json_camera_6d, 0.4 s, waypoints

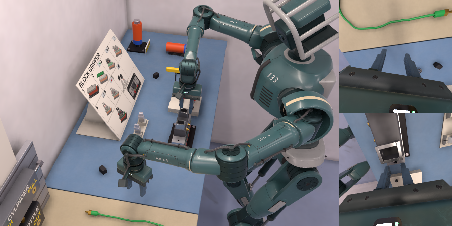R 68 -16 1588, -2 74 67, -98 -14 13, 26. L -113 255 1307, -1 74 67, -84 -37 40, 46. Base. Camera 1161, 2 -74 -67
{"right": {"position": [0.068, -0.016, 1.588], "rotation": [-0.195, 0.659, -0.726, -0.981, -0.144, 0.134], "gripper": 0.026}, "left": {"position": [-0.113, 0.255, 1.307], "rotation": [-0.545, 0.560, -0.623, -0.838, -0.373, 0.398], "gripper": 0.046}, "base": [0.000, 0.000, 0.000]}

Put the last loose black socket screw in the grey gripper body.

{"right": {"position": [0.102, -0.052, 1.675], "rotation": [-0.196, 0.658, -0.727, -0.981, -0.143, 0.135], "gripper": 0.026}, "left": {"position": [-0.113, 0.255, 1.308], "rotation": [-0.545, 0.560, -0.624, -0.838, -0.373, 0.398], "gripper": 0.046}, "base": [0.000, 0.000, 0.000]}
